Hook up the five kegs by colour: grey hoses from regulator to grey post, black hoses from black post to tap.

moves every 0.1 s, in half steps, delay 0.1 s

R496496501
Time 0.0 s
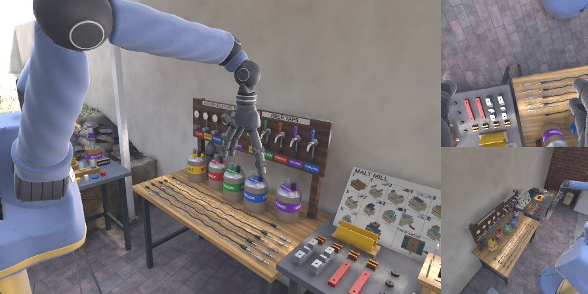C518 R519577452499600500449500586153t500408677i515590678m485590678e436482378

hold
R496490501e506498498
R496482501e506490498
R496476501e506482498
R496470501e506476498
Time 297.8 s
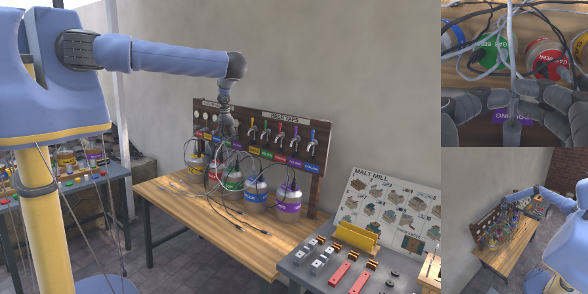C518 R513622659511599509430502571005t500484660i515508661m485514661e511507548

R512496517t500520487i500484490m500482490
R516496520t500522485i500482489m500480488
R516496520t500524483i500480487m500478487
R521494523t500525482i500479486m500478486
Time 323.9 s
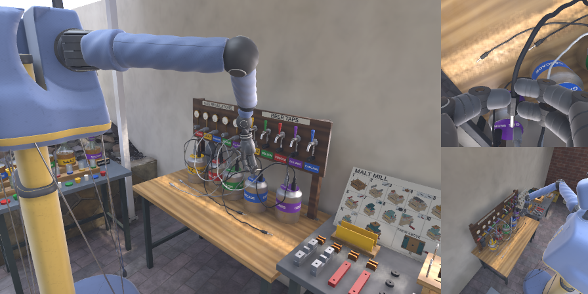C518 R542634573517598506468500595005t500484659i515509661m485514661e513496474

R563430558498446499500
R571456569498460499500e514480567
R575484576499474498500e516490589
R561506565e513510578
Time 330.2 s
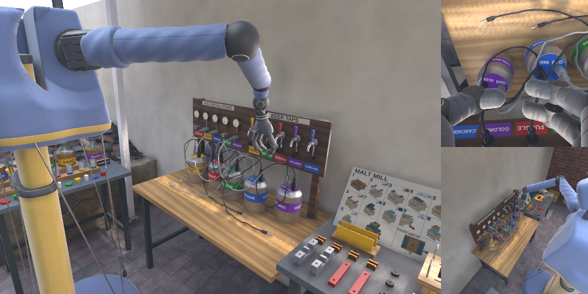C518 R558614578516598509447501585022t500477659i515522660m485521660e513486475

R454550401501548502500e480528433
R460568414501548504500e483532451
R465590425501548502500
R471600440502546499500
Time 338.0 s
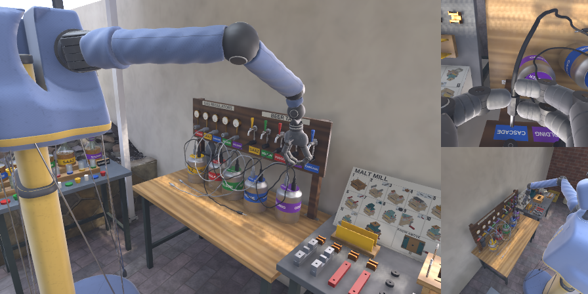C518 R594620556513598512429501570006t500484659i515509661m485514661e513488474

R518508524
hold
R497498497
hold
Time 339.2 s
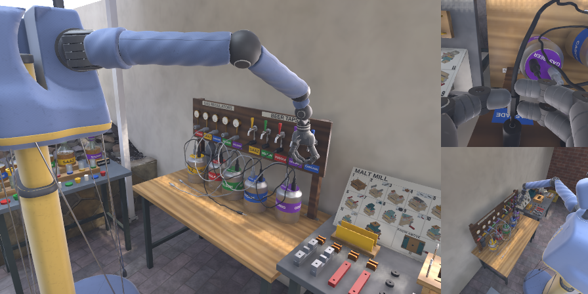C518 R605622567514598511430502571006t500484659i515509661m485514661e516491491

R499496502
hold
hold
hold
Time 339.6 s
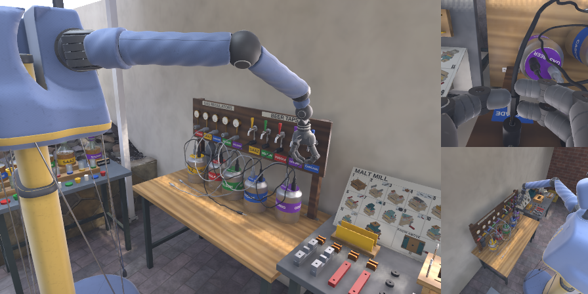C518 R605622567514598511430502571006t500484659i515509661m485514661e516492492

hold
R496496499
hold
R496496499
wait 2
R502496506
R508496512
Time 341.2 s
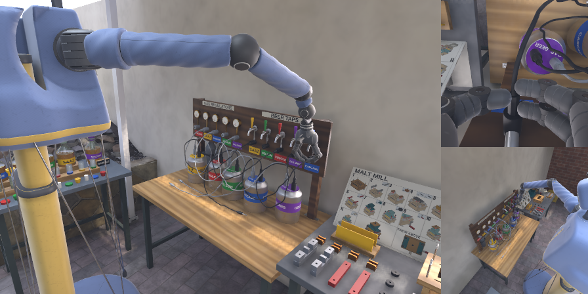C518 R609622572513599511430502571006t500484659i515509661m485515661e517494501

R502496506
R496496501
R496496501
hold
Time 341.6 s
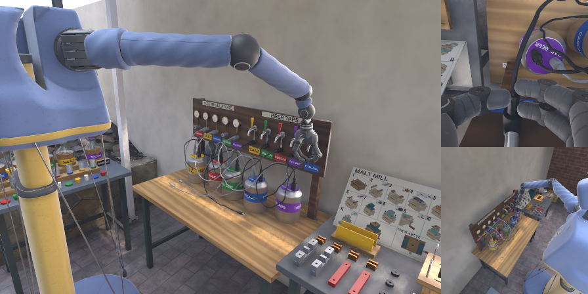C518 R609622572514598511430502571006t500484659i515509661m485515661e517494500

hold
Rt500521485i500482488m500481488
R497496503t500511492i500494494m500491493
Rt500497499i500507499m500503498
Rt500493501i500512500m500507499
Rt500491501i500512500m500508499
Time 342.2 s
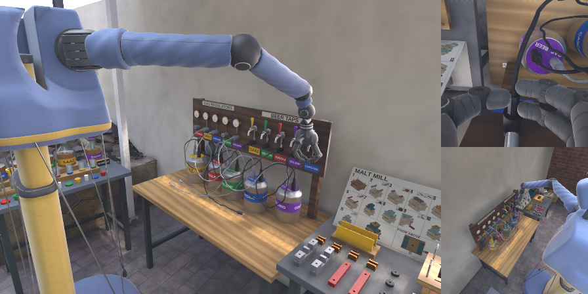C518 R609622572514598511430502571007t500484658i515511660m485515660e517493499

Rt500492501
Rt500497500i500503500m500502500
Rt500501500
Ri500499500
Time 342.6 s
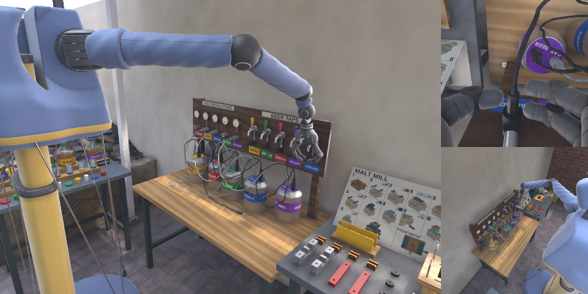C518 R609622572514598511430502571025t500475659i515522660m485522659e517493499

hold
hold
R472480477
R444464454e491474428
R414458444502502499500e484466398
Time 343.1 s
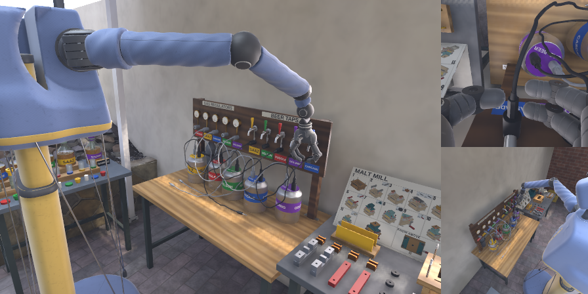C518 R606620568514598510430502571023t500477659i515522660m485522660e516492495

R388466454501504502500
R374480471501506502500
R367494488501508502500
R367498496501510502500e479504437
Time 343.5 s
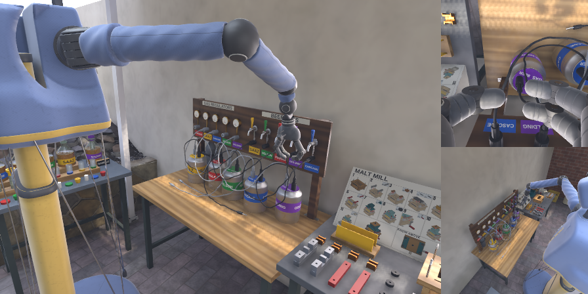C518 R581614560515598511432502574023t500477659i515522660m485522660e512486471

R367500496501508502500e480500448
R363504495501508502500
R367510494501510502500
R367532496501510502500
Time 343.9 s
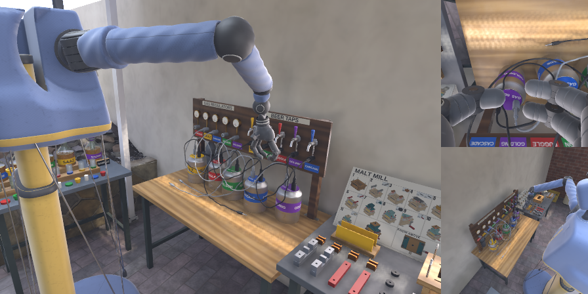C518 R553615559517598510438502578022t500477659i515522660m485522660e507486457

R376548504501510502500e498520494
R389568513501510502500e510528518
R405584516501510502500e515540529
R420600518500510500500e519546542
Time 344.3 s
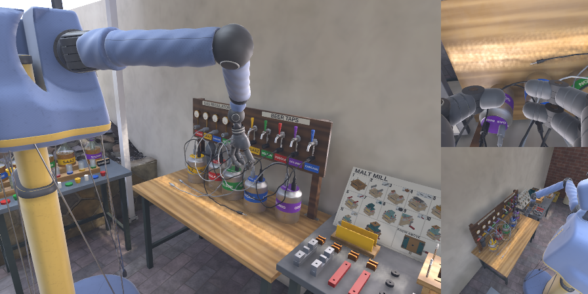C518 R527628560518598509444502583022t500477659i515522660m485522660e506491455

R430610519502508499500e516556547
R439612520502508499500e518556553
R443616519502508499500e513568559
R447614524502508499500e512572559
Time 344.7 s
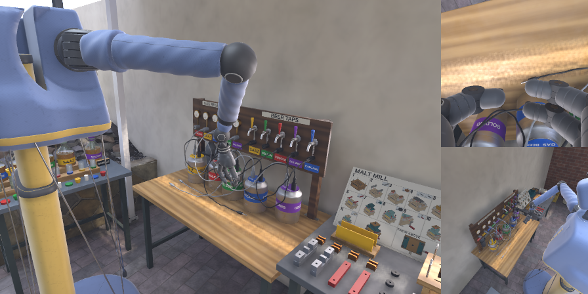C518 R513653564519598508450503587022t500477659i515522660m485522660e511502468

R454614528502508499500e508576567
R475612541502508499500e507574577
R502606556502506499500e501576581
R531584568e493580561
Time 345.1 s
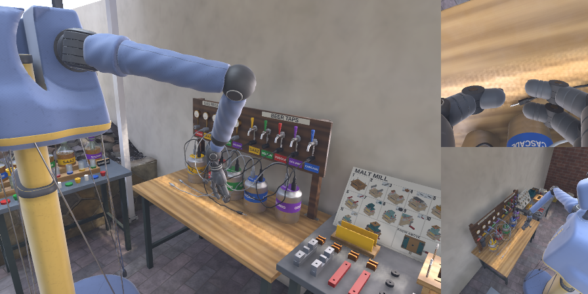C518 R506679572519598507456502590022t500477659i515522660m485522660e513518485

R550560570502502499500e490568551
R556540560e495542552
R554528555e497526553
R548524550e495526554
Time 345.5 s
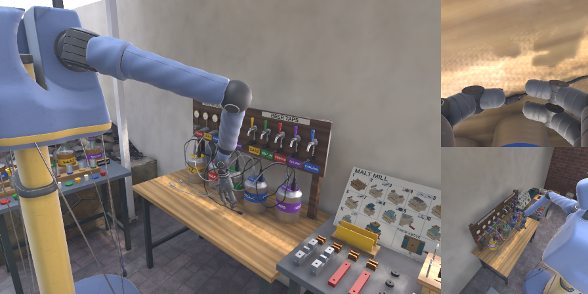C518 R517693586519598507457502590022t500477659i515522660m485522660e512532499

R549524552e494526556
R547522551e493524554
R542518544e493520546
R524510524
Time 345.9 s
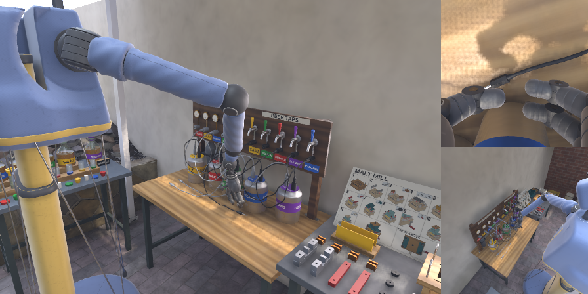C518 R528699598519598507457501590022t500477659i515522660m485522660e511537512

hold
hold
hold
hold
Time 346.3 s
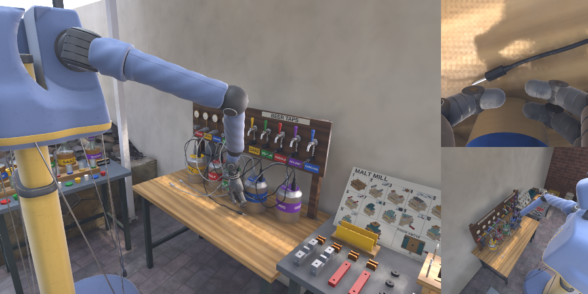C518 R530700599519598508457501590022t500477659i515522660m485522660e511538515

hold
R501498502
hold
hold
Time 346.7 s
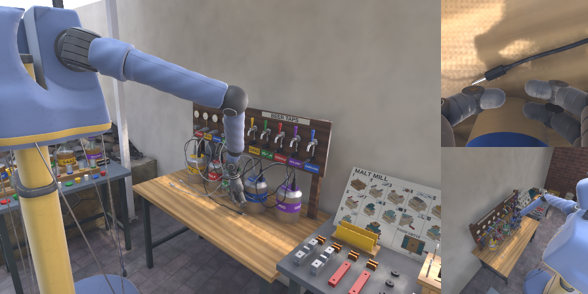C518 R530700600519598508457501590022t500477659i515522660m485522660e511538515

hold
hold
R498498501
R499510502
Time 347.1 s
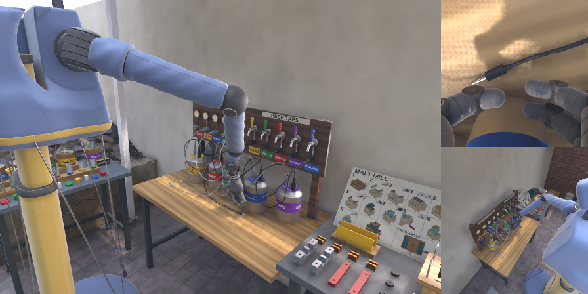C518 R530700600519598508457501590022t500477659i515522660m485522660e511538515

R499530504499500498500
R496536501
R491526492
R484512480
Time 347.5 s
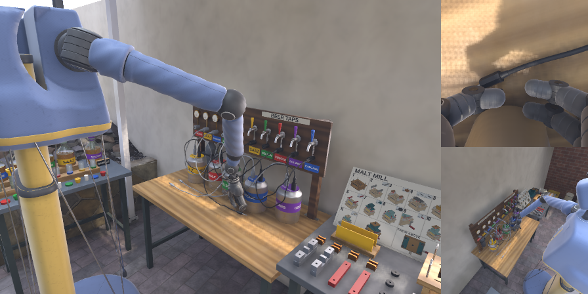C518 R530707600520598507457502590022t500477659i515522660m485522660e509542517

R479502471
R480486475t500499500e504494484
R488462489500502500500e509478487
R495454497500516500500e506482486
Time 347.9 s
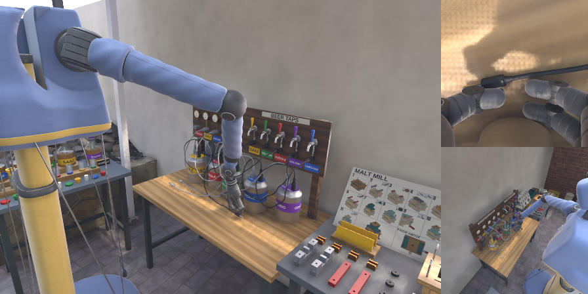C518 R527706595520598507457502590022t500477659i515522660m485522660e509542513

R496470493501538502500e499502490
R495484489503552503500e496514493
R494492487503558503500e493522498
R494494487503558503500
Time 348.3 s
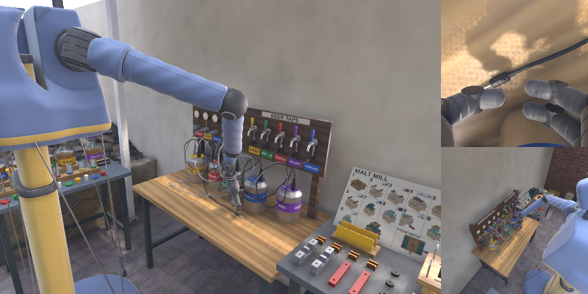C518 R526701593520598503487500599023t500477658i515522660m485522660e510540510

R494492487502558501500
R494492487502560501500
R494492487502558501500e493518498
R494494487502552501500e494514502
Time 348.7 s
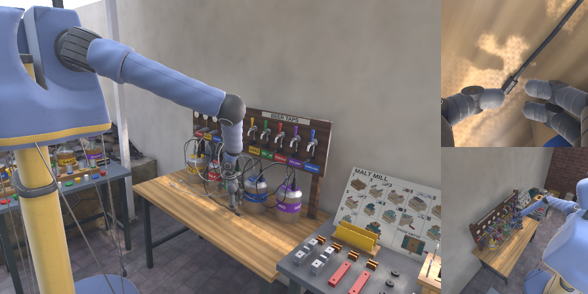C518 R525700590518598496532498595023t500477658i515522660m485522660e508545507

R495494491502542499500
R496494495502528499500
R497496497500512500500
hold
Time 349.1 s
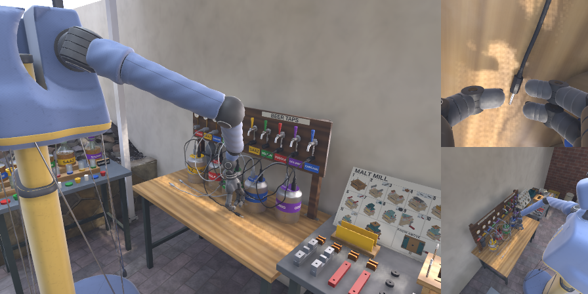C518 R525699588516598493556497583023t500477658i515522660m485522660e507548506

hold
R497510505500510500500
R498522507500522500500
R498530507500524500500
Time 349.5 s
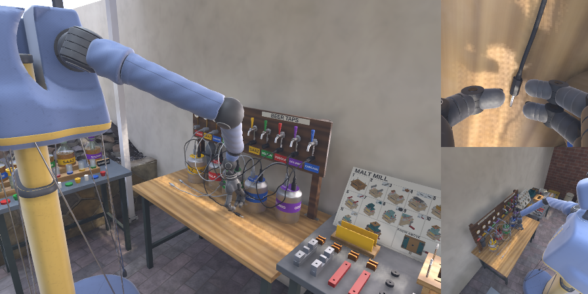C518 R525701589515598492561497579023t500477658i515522660m485522660e507549508

R500530508499522498500
R500532506499516498500
R499530502502508499500
R498518501m500500501
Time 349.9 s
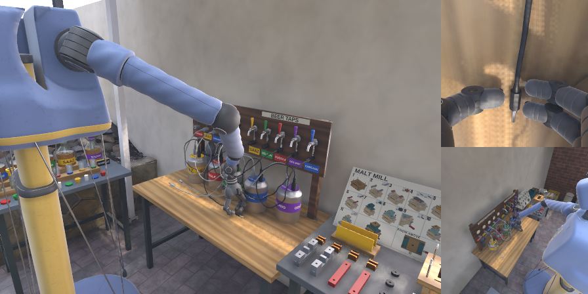C518 R525709590515598489572497570023t500477658i515522660m485521659e504555512

R498504501500500500500
R498498501
hold
Rt500504500i500497501m500495500
Rt500505500i500496501
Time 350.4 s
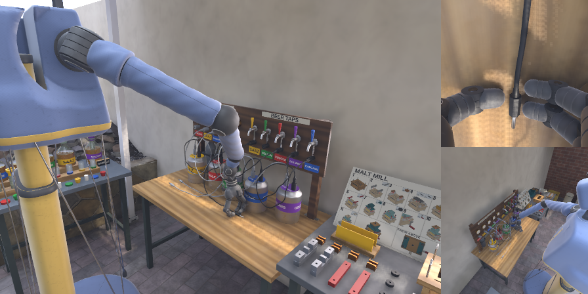C518 R525710590514598490572497569022t500477658i515521659m485521660e503557513

Rm500494500
Rt500504500i500496501m500494500
Rt500503500i500496501m500495500
Rt500498500i500496501m500500499
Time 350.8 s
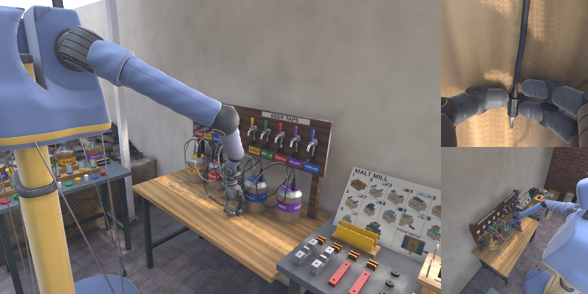C518 R525710590514598490572496569013t500482658i515517659m485516661e503557513

Ri500496501m500501499
R498500499i500496501
Ri500496501
Ri500496501
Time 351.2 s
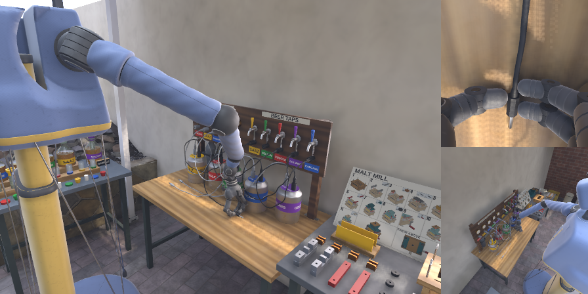C518 R525710590514598490572496569012t500480659i515512659m485515660e503557513

Ri500496501
Ri500496501
Ri500496501
Ri500496501
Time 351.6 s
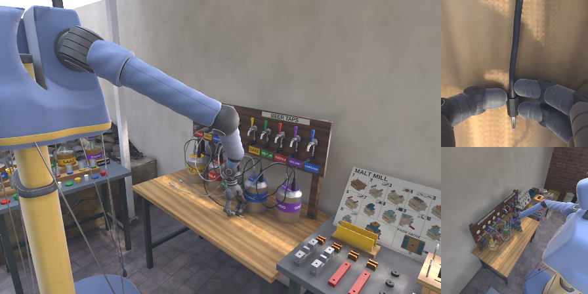C518 R525710590514598490572496569011t500479659i515509659m485516660e503557513

Rt500502500i500500501
Rt500511495i500494497m500493497
Rt500520489i500488492m500485492
Rt500525484i500482488m500480488
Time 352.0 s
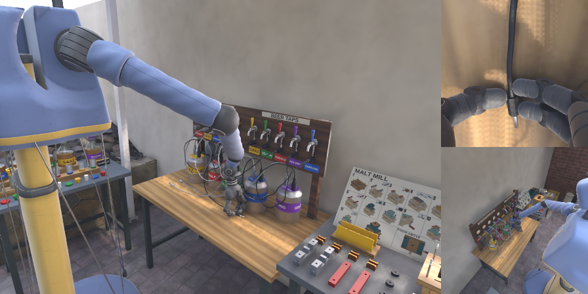C518 R525710590514598490572497569009t500480659i515507660m485516660e503557513

hold
Rt500522486m500481489
Rt500522486
Ri500481488
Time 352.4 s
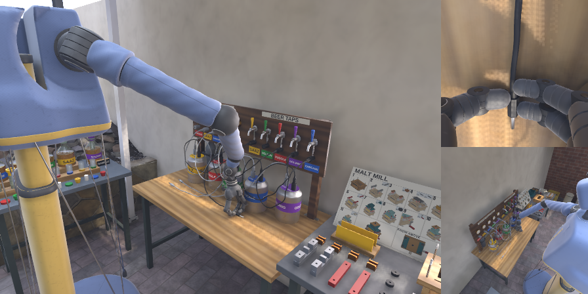C518 R525710590514598490572497569006t500483658i515507659m485514660e503557513

hold
hold
R497466497e510482499
R491432492e519462480
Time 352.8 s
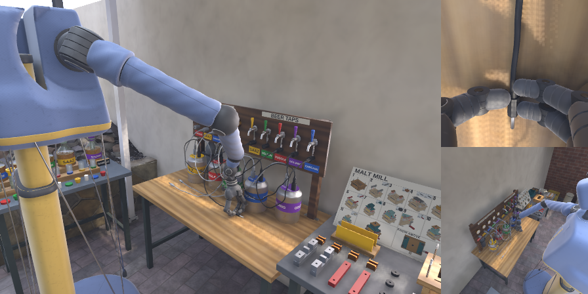C518 R525710590514598490572497569005t500484658i515508660m485514660e503557513

R468416470t500521487i500481489e520456450
R443418444t500523485i500479487m500480488e515458426
R426426428e508464416
R424432427498496501500m500479488e505466419
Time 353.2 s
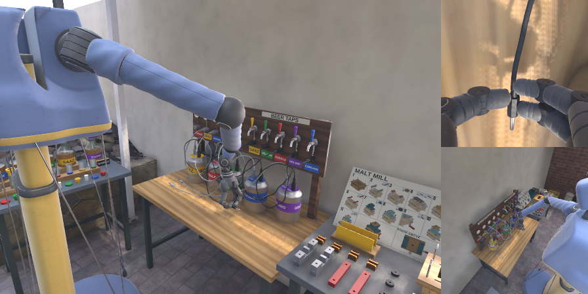C518 R517692581515598490572496569005t500484658i515508661m485514660e507548501

R444422446499478502500e507456433
R469406472497462503500e511442447
R501402502497450503500
R525410526496444501500
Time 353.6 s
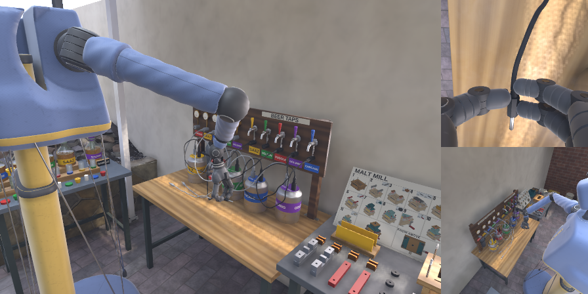C518 R507675572516598493556496582005t500484658i515508661m485514661e509537485

R536410537496442501500
R537410539496442501500e513446500
R536412537496444501500e512446498
R536412537496444501500e510452497
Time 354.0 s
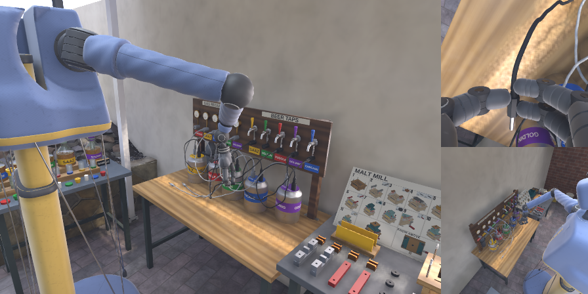C518 R515655580518598499515498599005t500484658i515508661m485514661e512525483

R536412535498444501500e507452496
R536412537498442499500e508448498
R538414537498442499500
R539414540498444499500
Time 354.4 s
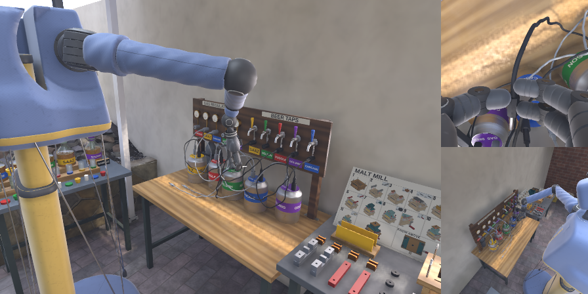C518 R524637588517598505471500596005t500484658i515508661m485514661e513514483

R551420551498446499500
R561432563498448499500
R569458571498462501500e510476555
R572486574500478500500
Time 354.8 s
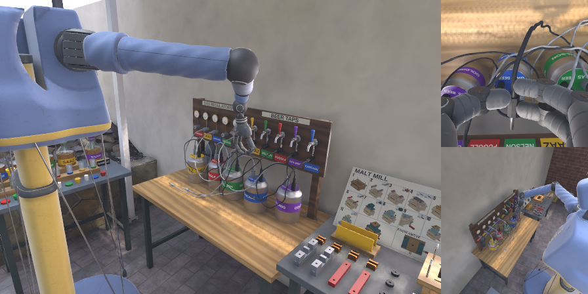C518 R537621600514598510436501577005t500484658i515508661m485514661e515505487

R561504563499490498500
R542510544
R520506523
hold
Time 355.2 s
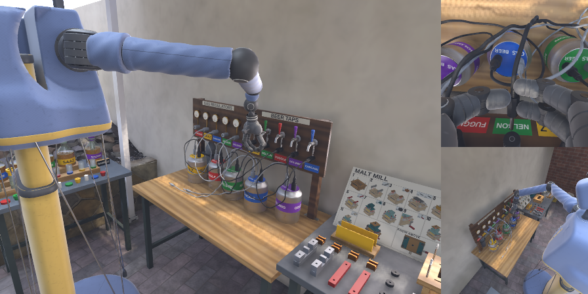C518 R550623612513599510431502572005t500484658i515508661m485514661e517505501

Rm500480488
R498496499t500520488i500481489m500483490
Rt500518489i500483490m500484491
R502496506498500501500
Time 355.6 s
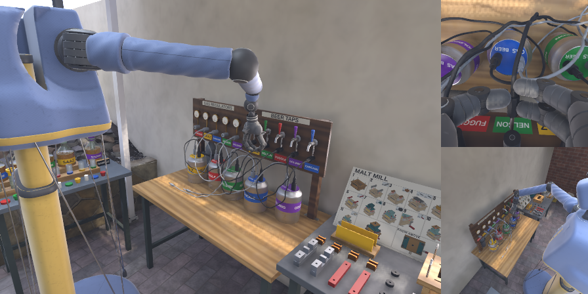C518 R550623613514598511431502572005t500484659i515508662m485514661e517505502

R510494514495496506500
R516492520492496509500
R512494519
R507496510i500482489
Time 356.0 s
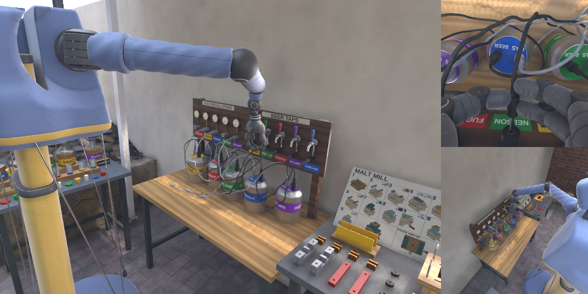C518 R553622616509599507429501571005t500484659i515508662m485514661e517505508

R504496507i500483489
R504494505
R501496504
hold
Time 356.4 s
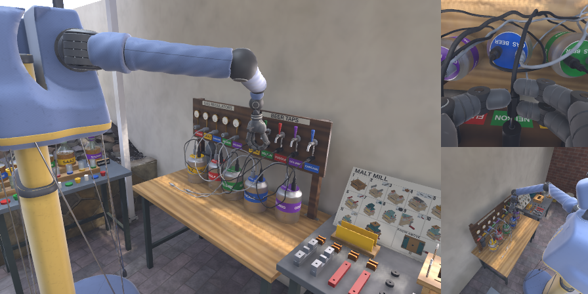C518 R554622617509599507429502571005t500484659i515508662m485514661e517505511

Ri500482489
Ri500483489
hold
hold
R496496499
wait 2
R502496506
